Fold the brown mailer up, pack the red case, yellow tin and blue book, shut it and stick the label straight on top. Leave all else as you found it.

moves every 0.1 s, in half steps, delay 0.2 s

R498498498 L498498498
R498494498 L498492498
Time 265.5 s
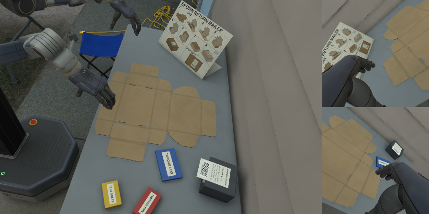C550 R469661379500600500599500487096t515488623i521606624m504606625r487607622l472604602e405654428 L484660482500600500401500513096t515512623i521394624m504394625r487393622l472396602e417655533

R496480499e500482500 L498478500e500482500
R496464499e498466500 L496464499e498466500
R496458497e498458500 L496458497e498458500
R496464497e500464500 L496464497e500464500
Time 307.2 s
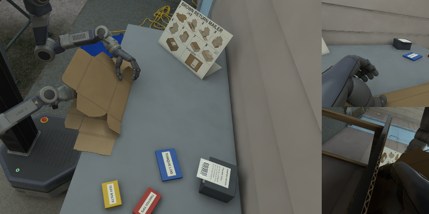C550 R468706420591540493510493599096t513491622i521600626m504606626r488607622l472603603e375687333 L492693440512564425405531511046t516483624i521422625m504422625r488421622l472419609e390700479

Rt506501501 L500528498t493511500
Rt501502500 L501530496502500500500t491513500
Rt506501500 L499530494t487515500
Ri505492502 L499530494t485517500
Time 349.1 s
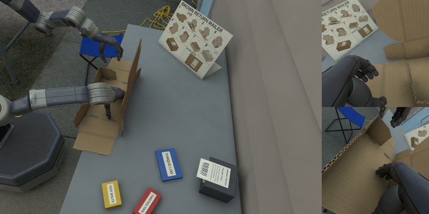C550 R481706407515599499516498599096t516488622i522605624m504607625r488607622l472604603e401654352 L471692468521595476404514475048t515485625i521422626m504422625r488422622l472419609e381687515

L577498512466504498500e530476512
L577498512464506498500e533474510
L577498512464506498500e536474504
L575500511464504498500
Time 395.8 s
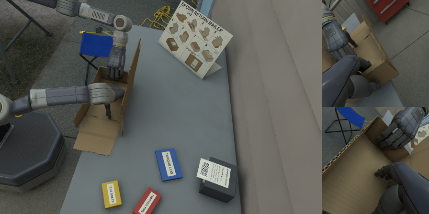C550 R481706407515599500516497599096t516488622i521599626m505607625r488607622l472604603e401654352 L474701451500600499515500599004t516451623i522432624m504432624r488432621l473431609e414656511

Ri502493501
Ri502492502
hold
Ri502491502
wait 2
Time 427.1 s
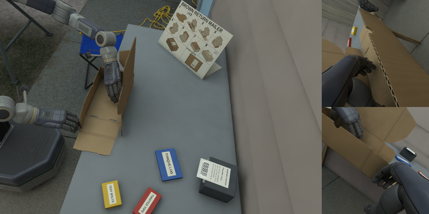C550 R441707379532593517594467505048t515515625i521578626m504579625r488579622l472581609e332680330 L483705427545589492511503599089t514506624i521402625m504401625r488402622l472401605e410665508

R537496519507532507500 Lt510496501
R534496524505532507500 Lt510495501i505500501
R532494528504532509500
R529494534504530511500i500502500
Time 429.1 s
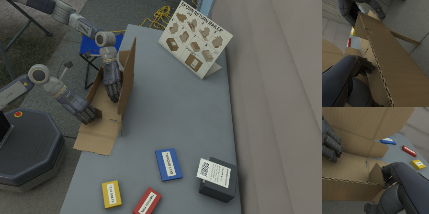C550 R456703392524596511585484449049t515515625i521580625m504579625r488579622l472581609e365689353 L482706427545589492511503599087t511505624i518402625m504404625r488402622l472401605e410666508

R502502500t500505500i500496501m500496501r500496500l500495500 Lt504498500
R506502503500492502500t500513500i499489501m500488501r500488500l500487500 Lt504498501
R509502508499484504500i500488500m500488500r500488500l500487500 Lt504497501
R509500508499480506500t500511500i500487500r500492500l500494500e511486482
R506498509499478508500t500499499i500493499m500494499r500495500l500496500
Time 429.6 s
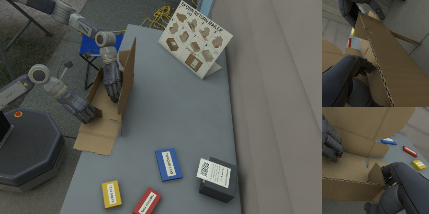C550 R456703393524596511586484451041t515520625i521577626m504575626r488574622l472576609e365689353 L482706427544589492511504599088t511506624i518402626m504402625r488402622l472401605e410666508

R506498509499476506500t503512497m500497499r500496500l500497500 Lt504495501i503502500m500501500
R504498509499476506500t504524492i499492497m500495498
R502498511497476508500t505533488i499488496m500494497
R504494511497474508500t505529489i500488496 Li503501501
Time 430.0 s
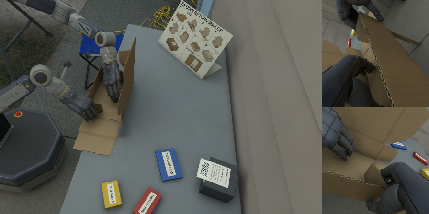C550 R457703395517598513593488466026t514525624i521567625m504564625r488565622l472567609e368686349 L482706427544589492511504599088t511506624i518402626m504402625r488402622l472401605e410666508

R504492511497474508500i500487496m500495499r500497500l500497500 Lt504496501i504501501m500499500
R502490511495478505500t505514495l500496500 Lt505497501
R500492514497482504500t504508498i500493499m500496500r500496500l500496500
R499492516497484504500t504504500i500497500m500498500r500497500l500497500 Lt506498501i505501500
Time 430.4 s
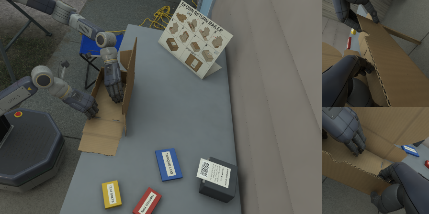C550 R456703397508599513599494485001t513543620i521559623m504559623r488563622l472565609e370683346 L483706427545589493510503599088t509505624i516402625m504403625r488402622l472401605e410666508

Rt504501500i500498500r500497500l500497500 Lt506498501
R499496508500496500500t503498501i500499500m500500501
Rt502497501i500499500m500499500r500497500l500497500
Rt500496501i500500501
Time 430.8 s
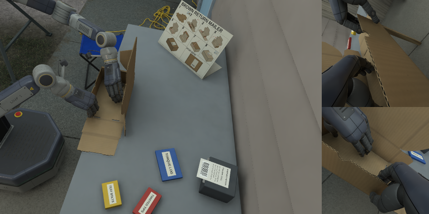C550 R456702398504599511600496495002t514541622i521560624m504557623r488559622l472561609e372681345 L483706427545589492511504599088t509506624i516402625m504403625r488402622l472401605e410666508

Rm500501501
Rt499492502i501503501m500507502r500508500l500507500
R500502502500502500500t499491502i501505500m500509501r500508499l499510500
R503504496502508498500t499484501i501514499m500515500r500517500l499515500
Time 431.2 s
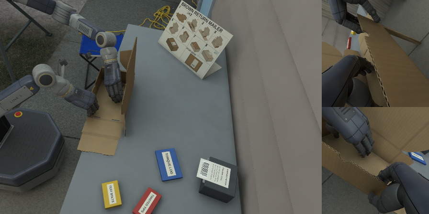C550 R456702399505599512600496496007t516537623i521561625m504558624r488555622l472557609e372681345 L483706427545589492511503599089t509506624i516402624m504402625r488402622l472401605e410666508

R504504491505516495500t500483500i500518498m500514499r500512500l499516500e491508503
R504504489505522493500t500487500i500519498m500512500r500511500l500513500 Li505501501
R502504488503524492500i499513499m500506500r500508500l501508500
R502504488503528492500i500506500r500506500
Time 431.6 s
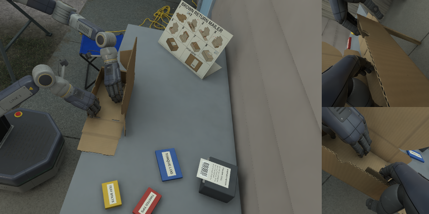C550 R456702398507599513599494490036t515523624i522574625m504572625r488571622l471573609e371682346 L483706427545589492511503599089t509506624i516402624m504402625r488402622l472401605e410666508

R500504488504532491500i500496501 Lt506499501
R498504487504530491500i500493501
R496504489501528492500i500493501
R496504489501528494500
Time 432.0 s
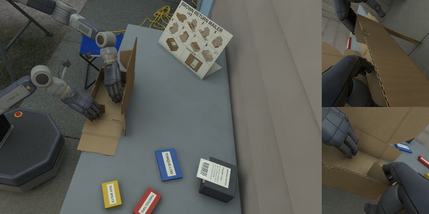C550 R457703395516598514594489469052t515515625i521586624m504578625r488578622l472581609e368686349 L483706427545589492511503599088t509505624i516401625m504402625r488402622l472401605e410666508

R496502487501526494500e496506509
R496496475501514496500i500499500e490502498
R495488460e484500489
R496484457500500500500e484500485
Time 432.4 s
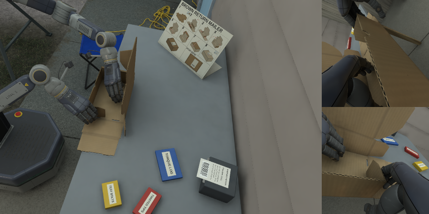C550 R456703392524596511585485450048t515515625i521579625m504578625r488579622l472581609e366689352 L483706427545589492511503599088t509505624i516402625m504402625r488402622l472401605e410666508

R495480459e488498486
R496476463e493494484
R498472463
R509468459504500499500
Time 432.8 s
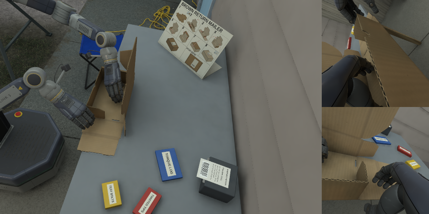C550 R455700384525596511584484448048t515515625i521578625m504578625r488579622l472581609e362689350 L483706427545589492511503599088t509505624i516402625m504402625r488402622l472401605e410666508

R522468455513498496500
R544478459521496494500
R561490466528494493500
R573496468530494489500
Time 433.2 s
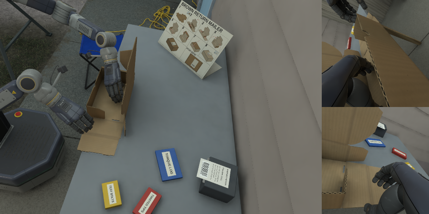C550 R457693375526595515584485448048t515515625i521578625m504578625r488579622l472581609e362687346 L483706427545589492511503599088t509505624i516402625m504402625r488402622l472401605e410666508

R575498469533494488500e515482482
R575498469535494488500
R575498467535494488500
R575500469533494488500
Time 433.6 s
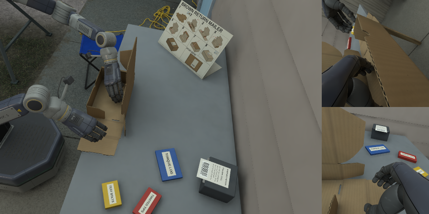C550 R470691369531589534586490449048t515515625i521578625m504578625r488579622l472581609e365683342 L483706427545589492511504599088t509505624i516402625m504402625r488402622l472401605e410666508

R574500471533494488500
R574500471534494490500
R576502471532494490500
R578512483526496490500
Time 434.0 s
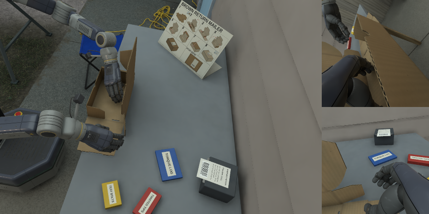C550 R488690363535572559588496452048t515515625i521578625m504578625r488579622l472581609e372678340 L483706427545589492511503599088t509506624i516402625m504402625r488402622l472401605e410666508

R576524497519498493500
R567534514511500496500
R554536528
R537530543
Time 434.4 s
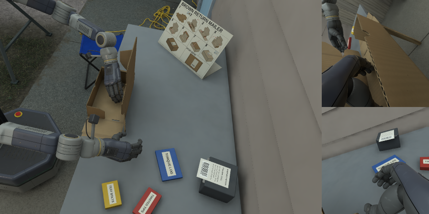C550 R505691359537556574590500456048t515515625i521578625m504578625r488579622l472581609e386670344 L483706427545589492511504599088t509506624i516402625m504402625r488402622l472401605e410666508

R523520551
R511512553
R501508549
R481504527e477520490
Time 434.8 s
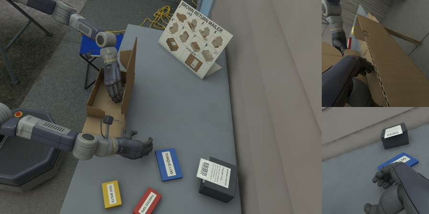C550 R514697367537554575590500455048t515515625i521578625m504578625r488579622l472581609e394666352 L483706427545589492511504599088t509506624i516402625m504402625r488402622l472401605e410666508

R461500501e460530473
R451500489500498500500e454534472
R451500491500494500500e459530480
R456502498502486500500e472518487
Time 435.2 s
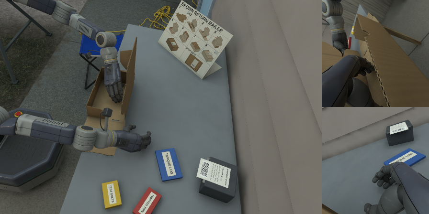C550 R511698373538555575589500455048t515515625i521578625m504578625r488579622l472581609e389671350 L483706427545589492511503599088t509505624i516402625m504402625r488402622l472401605e410666508

R460502507502478500500
R462498518502470498500
R465498526504466499500
R470500533504464501500t500499500
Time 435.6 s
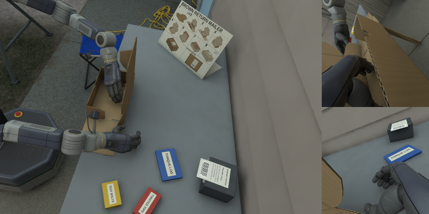C550 R500698372531554578593500464048t515516625i521578625m504578625r488579622l472581609e382676347 L483706427545589492511504599088t509506624i516402625m504402625r488402622l472401605e410666508

R477498539502462500500t499498500
R484498542502464500500
R490498545504466501500t500496500
R497500540504470501500
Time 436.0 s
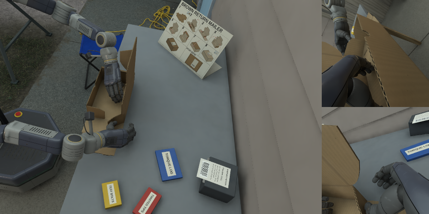C550 R492697379509552585599500489046t515518624i521578625m504578625r488579622l472581609e385674347 L483706427545589492511504599088t509506624i516402625m504402625r488402622l472401605e410666508

R501500531502478500500t501497500
R501500518500488500500
Rt502498500
R500500500t502499500
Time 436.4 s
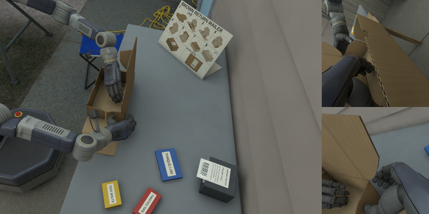C550 R491697387490550586599500511049t514515624i521578625m504578625r488579622l472581609e394666352 L483706427545589492511504599088t509506624i516402625m504402625r488402622l472401605e410666508

hold
Rt501501500
Rt501501500
R499500504502502500500t500509500i500492500m500492500r500492500l500492500
R497500508502504500500t500512500i500488500m500488500r500488500l500489500
R496500511504510501500t500512500i500488500m500488500r500488500l500489500
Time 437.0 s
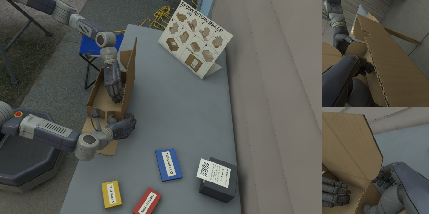C550 R490697388489551586599500513050t515513624i521578625m504578625r488579622l472581609e395665352 L483706427545589492511504599088t509506624i516402625m504402625r488402622l472401605e410666508

R499502518506518501500t501511500i500495500m500495500r500495500l500495500
R500502522506524501500t501503499m500499499r500496500l500496500
R500500522506524499500t502513496i500493497m501497498
R501500516506524499500t503522492i499487496m501494497r500496499e465532500
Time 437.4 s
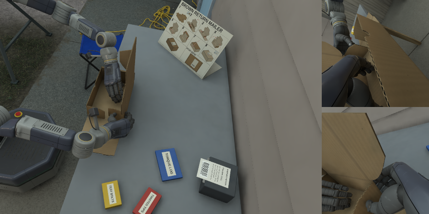C550 R491697390495548588600500505030t514524625i521569626m504568626r488567622l472569609e390671352 L483706427545589492511504599089t509506624i516402625m504402625r488402622l472401605e410666509

R502502513506522501500t503524492i499487496m501493498r500494498
R502500513504520501500t502519494i500486496m500491498r500493498l500498500
R504500513504516499500i500486496m500491498l500495500
R502500511502512498500t500507498i500487497m500491498r501494498l500494500
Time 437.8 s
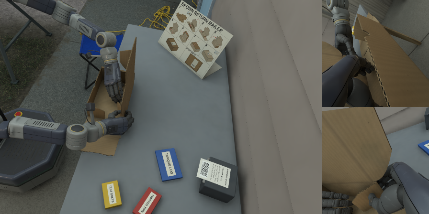C550 R491697392510545589599500489013t516537621i520564624m504565623r488565622l472567609e382679352 L483706427545589492511504599089t509506624i516402625m504402625r488402622l472401605e410666508

Rt500507498l500494500
Rt500505499i500491498m500494499l500496500
Rt499500501i500494499m500497500r500499500l500497500
Rt499496502i500497499m500498500r500500501
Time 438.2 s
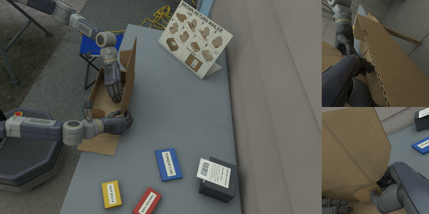C550 R493696393521543588597499477001t516543620i521558624m504559623r488561620l472561609e379682353 L483706427545589492511504599089t509506624i516402625m504402625r488402622l472401605e410666508

Rt498494503i500499500m500499500
Rt499493502i500501500
R497502508500494502500t500499500m500499500
R494502501498484502500t501504498i500499500m500499500
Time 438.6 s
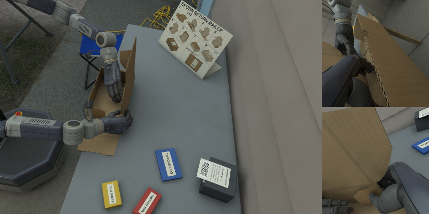C550 R493696393521543588597499478007t514537623i521558624m504559624r488561621l472558609e379681353 L483706427545589492511504599089t509506624i516402625m504402625r488402622l472401605e410666508

R492502497496478501500t501504499i500500499m500501500r500501499l500502500
R493502495496476501500t501501499i500500499m500501499r500502499l500504500
R493502493494474501500t501499499i500501499m500502499r500503499l500505500
R494502489494474501500t500491501i500505500m500506499r500505500l501508500
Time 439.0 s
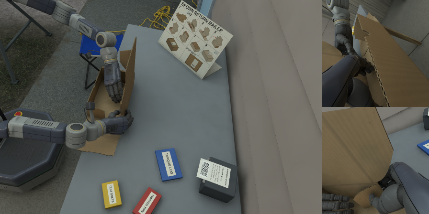C550 R492696393510544589599500489011t514537622i521562625m504563626r488563621l472559609e382679352 L483706427545589492511504599088t509506624i517402625m504402625r488402622l472401605e410666508

R496502479494476501500t501478502i500515500m500514499r500514500l500515501
R499502471492476501500t501466501i499523499m500520499r500521501l499525500
R500500465494482501500t500475501i499522499m500520500r500515501
R498496457t500489500i500510500m500510500r500510500l500512498
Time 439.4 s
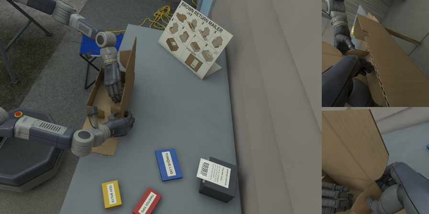C550 R490697390494548587600500507035t515523624i521574625m504574625r488573621l473572610e390671351 L483706427545589492511504599088t509505624i516401625m504402625r488402622l472401605e410666508

R494496452498498500500i501500500l501504499
R492496454t500502500
R483494460i500498500l500501500
R474492465
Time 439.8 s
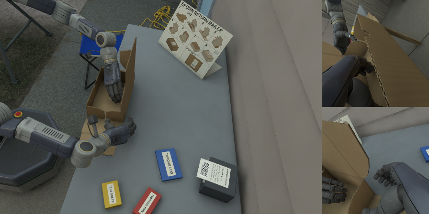C550 R489696380489550586599500513067t515506624i521588625m504588625r488587622l472589609e395663350 L483706427545589492511504599088t509505624i516402625m504402625r488402622l472401605e410666508

R460492462498500498500
R449490458495502493500e436540460
R443494465490506488500
R450500483485508481500
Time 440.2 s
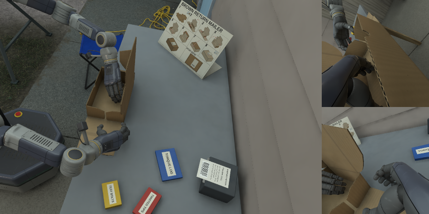C550 R484694373489551585599499513066t515506624i521587625m504588625r488587622l472590609e389666345 L483706427545589492511504599088t509505624i517402625m504402625r488402622l472401605e410666508

R456504494480510474500
R460506499481510472500
R460506499481510472500
R460508499478510474500
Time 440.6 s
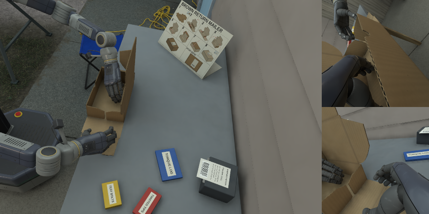C550 R472695367505562578598483507066t515506624i521587625m504588625r488587622l472590609e372679341 L483706427545589492511504599088t509506624i516402625m504402625r488402622l472401605e410666508

R460508499478510474500
R462508499481510472500
R462508499481510472500
R462508499480510474500
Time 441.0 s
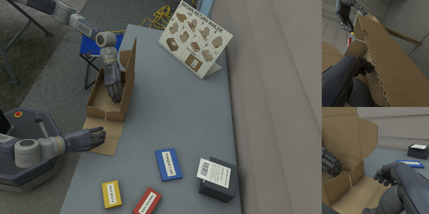C550 R465696366523570568594467503066t515506624i521587625m504588625r488587622l472590609e357689347 L483706427545589492511504599088t509506624i516402625m504402625r488402622l472401605e410666508

R460510499480510474500
R460510499478510474500
R462510499478510474500
R462510497480510474500
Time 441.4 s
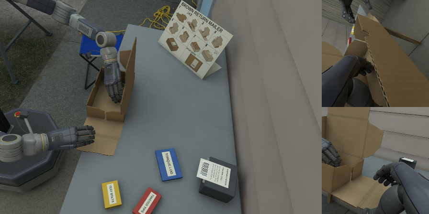C550 R457698365543573554585448502066t515506624i521587625m504588625r488587622l472590609e344697361 L483706427545589492511504599088t509506624i516402625m504402625r488402622l472401605e410666508

R462510499480510474500
R462512499478510474500
R462514499479510472500
R462516499480508474500
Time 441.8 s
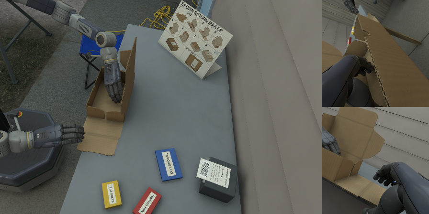C550 R448700364563568536572431506066t515506624i521587625m504588625r488587622l472590609e336700380 L483706427545589492511504599088t509506624i516402625m504402625r488402622l472401605e410666508

R468532498482508476500
R480560498485506481500
R492580499492504490500e507496519
R500588498496502497500
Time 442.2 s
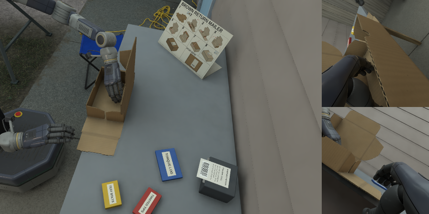C550 R440705363578559522558419512066t515506624i521587625m504588625r488587622l472590609e332698398 L483706427545589492511504599088t508505624i516401625m504402625r488402622l472401605e410666508

R506582499498500500500
R506570499
R504548499
hold
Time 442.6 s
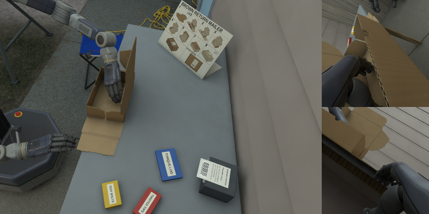C550 R441723363580557519555418513066t515506624i521587625m504588625r488587622l472590609e333698398 L483706427545589492511504599088t509505624i516401625m504402625r488402622l472401605e410666508

R500504500
hold
hold
hold
hold
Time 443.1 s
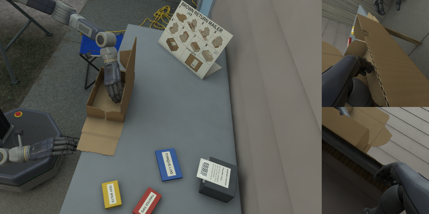C550 R441727363580557519555418514066t515506624i521587625m504588625r488587622l472590609e333699396 L483706427545589492511504599088t508505624i516401625m504402625r488402622l472401605e410666508

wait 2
R521498496
R540496495
R535488496
R521478498500502500500
R510470500
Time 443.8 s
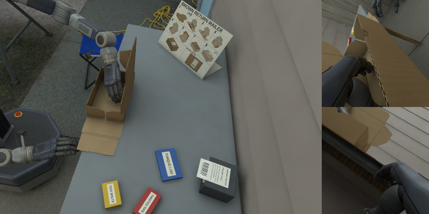C550 R444727362580557519555418514066t515506624i521587625m504588625r488587622l472590609e334699391 L483706427545589492511504599088t508505624i516401625m504402625r488402622l472401605e410666508

R504464501
R502460500
R502458500m500500501
R502456502
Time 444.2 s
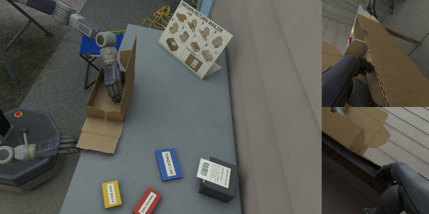C550 R448721362580557519556418513066t515506624i521587625m504587625r488587622l472590609e333699390 L483706427545589492511504599088t508505624i516401625m504402625r488402622l472401605e410666508

R501454504500498500500
R501454506500496500500
R502456511500492500500m500502500
R506456513500490500500
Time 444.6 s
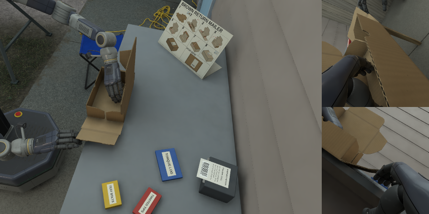C550 R448711363580557519556418514065t515506624i521587625m504585626r488587622l472590609e333699392 L483706427545589492511504599088t508505624i516401625m504402625r488402622l472401605e410666508

R506458513500486500500
R506464511500478502500
R508468512499472504500m500502499
R510470510499468504500m500500499
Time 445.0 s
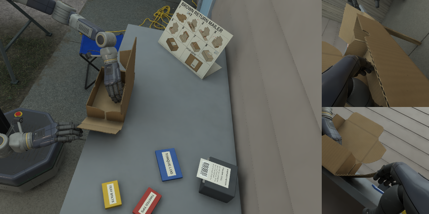C550 R448702365579557523555418517065t515506624i521586625m504586626r488587622l472590609e334700388 L483706427545589492511504599088t508505624i516401625m504402625r488402622l472401605e410666508

R510472510499464504500
R511480506497462504500i500502500m500499500e530486402
R511486504497462504500i500503500e534478402
R511488504497464504500e540472412
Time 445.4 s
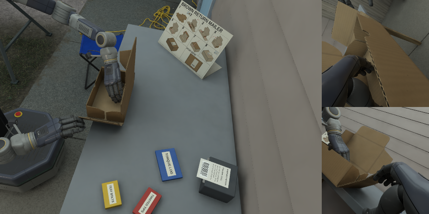C550 R450695368568560542551420531065t515506624i521585625m504587625r488587622l472590609e338700372 L483706427545589492511504599088t508505624i516401625m504402625r488402622l472401605e410666508

R513488506498462502500
R513488504498462502500
R511488504497464504500i501503500
R513490504495464503500
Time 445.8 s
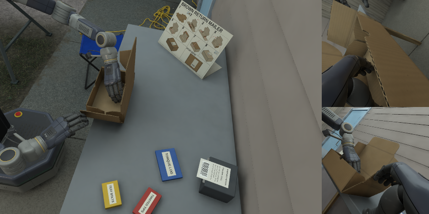C550 R452692370552562558541422547065t515506624i521586625m504587625r488587622l472590609e347694352 L483706427545589492511504599089t508506624i516402625m504402625r488402622l472401605e410666508

R513492506496464501500
R515492507498464502500
R515494507498462502500
R515494507496462501500
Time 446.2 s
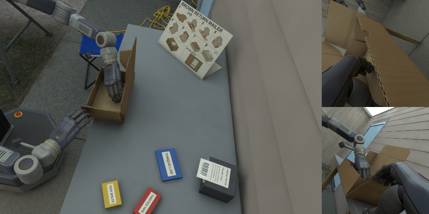C550 R454690371534565568528424558066t515506624i521587625m504587625r488587622l472590609e361684341 L483706427545589492511504599089t509506624i517402625m504402625r488402622l472401605e410666508

R515494509496466501500
R517492509498472502500
R518492511498478500500i500501500
R522492512500488500500i500499500
